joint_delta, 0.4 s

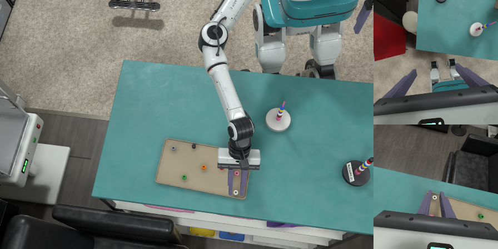R joints 91 43 -101 54 -97 55 27, 711 -431 855, 49 -10 -87, -20 -98 0, 26. L joints 133 27 -91 105 -48 98 -100, 325 78 1109, 0 0 -100, 0 -100 0, 128. Torso joints 295. Base. Camera 1017 -551 2194, -39 -1 -92, 14 99 -6

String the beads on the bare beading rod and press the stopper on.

R480496498496494479506500
